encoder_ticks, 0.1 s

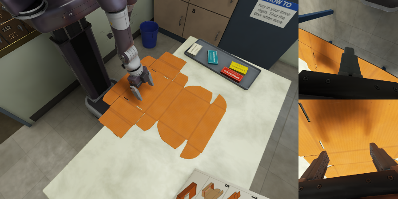R joints -22 64 27 84 22 -16 -5, 468 -48 860, 34 3 -94, -9 100 0, 94. L joints -23 61 53 101 -17 -61 39, 245 47 848, 25 -39 -89, -2 91 -41, 0. Torso joints 884. Base. Camera 758 -379 1519, -32 40 -86, 79 61 -1
1795,2779,2357,3005,2298,1866,1992,94,1785,2746,2654,3203,1852,1355,2491,0,884,0,0,2048

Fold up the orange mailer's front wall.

1795,2780,2357,3004,2298,1867,1992,94,1781,2744,2649,3202,1841,1360,2498,0,884,0,0,2048
